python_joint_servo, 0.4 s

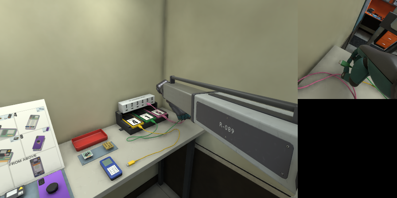R joints 10 83 280 -28 -107 158, 719 -224 808, 14 -27 -95, -96 -28 -6, 0, tips 18 34 104, 18 61 104, 7 32 72, -8 28 66, -17 31 57. Torso joints 594. Base. Camera 54 288 1253, 86 -37 -36, -40 -92 -1
arm.servo_j([0.167, 1.449, 0.280, -0.497, -1.868, 2.750])
arm.gripper.move(0.000)
arm.move_thumb(0.018, 0.034, 0.104)
arm.move_index(0.018, 0.061, 0.104)
arm.move_middle(0.007, 0.032, 0.072)
arm.move_ring(-0.008, 0.028, 0.066)
arm.move_little(-0.017, 0.031, 0.057)
torso.move(0.594)
base.move(0.000, 0.000, 0.000)

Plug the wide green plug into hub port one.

arm.servo_j([0.071, 1.471, 0.250, -0.574, -1.780, 2.561])
arm.move_thumb(0.018, 0.036, 0.102)
arm.move_index(0.020, 0.056, 0.102)
arm.move_middle(0.007, 0.033, 0.075)
arm.move_ring(-0.008, 0.029, 0.066)
arm.move_little(-0.017, 0.031, 0.060)
